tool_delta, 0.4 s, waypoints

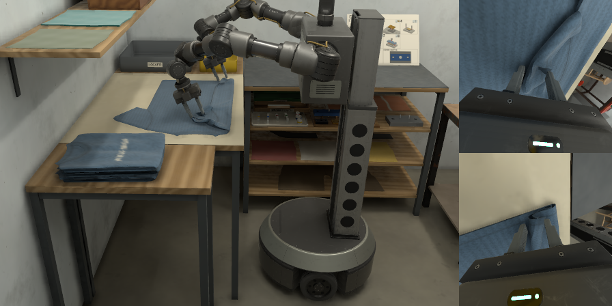R -38 770 2399, 38 92 -1, 92 -38 -2, 36. L -141 773 1908, 38 93 -1, 93 -38 -2, 43. Base. Camera 803, 0 45 89, 100 0 0

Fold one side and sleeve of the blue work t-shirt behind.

R498498496529500501528 L508512497528500500521
